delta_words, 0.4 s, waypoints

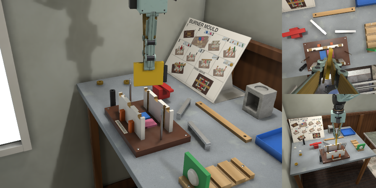R 26 320 860, 0 100 -1, 15 -1 -99, 11. Base. Camera 571, 0 45 89, 100 0 0

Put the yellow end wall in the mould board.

R left 36 down 35 away 59 ccw 14 close 11 B500500500
